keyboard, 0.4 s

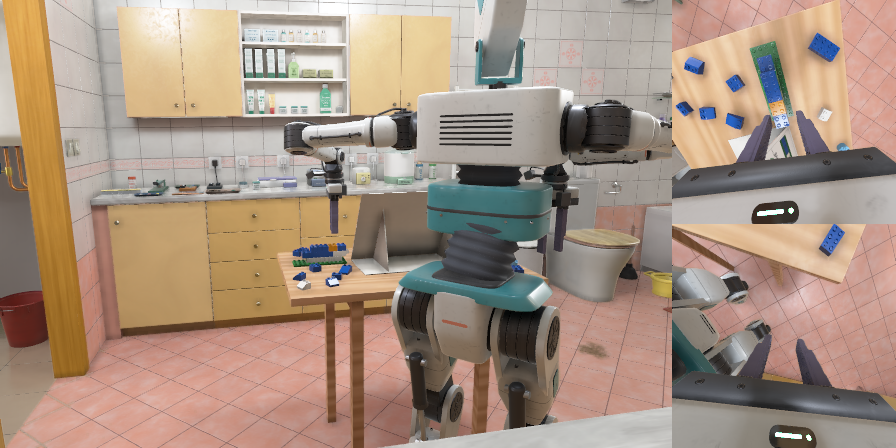R 585 330 1289, 0 100 0, 95 0 32, 46. L -11 353 1701, -1 100 1, -8 -1 100, 46. Base. Camera 475, 0 19 98, 100 1 0

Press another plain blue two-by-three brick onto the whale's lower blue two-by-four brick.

L> d102 r23 w36 e13
